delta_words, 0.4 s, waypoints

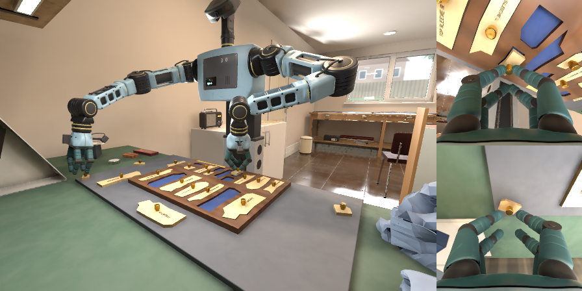R -504 226 684, -11 98 -13, 78 1 -63, 21, tips 18 -18 131, 19 19 131, -19 18 131, -19 -18 131. L 73 220 716, 2 95 32, -100 1 5, 7, tips 19 11 130, 19 -12 130, -19 -6 129, -19 5 129. Base. Camera 281, 0 20 98, 100 0 0

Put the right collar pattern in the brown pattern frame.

R down 13 near 1 close 1t500500500i500501500m500500500r500500500 L down 10 tipaway 0 close 7t500491497i499515494m500510495r500490495 B500500500
